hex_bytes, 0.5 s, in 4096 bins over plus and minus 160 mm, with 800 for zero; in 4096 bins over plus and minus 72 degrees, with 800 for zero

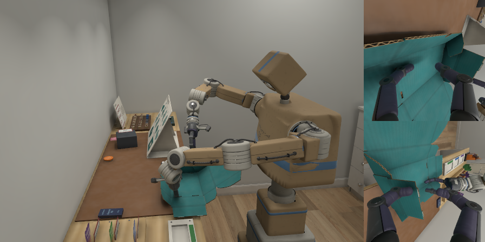R 33 551 1243, -5 71 -70, -11 -70 -71, 45, tips 0 -30 130, 0 31 131. L -46 649 1130, 4 66 75, -14 -74 66, 45, tips 0 31 146, 0 -30 147. Base. Camera 693, -1 30 95, 100 3 0

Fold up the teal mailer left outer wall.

7356F53739946E8691A4D8007FC80D8008008007FB8007FD80080080059C800800800800800800800800800
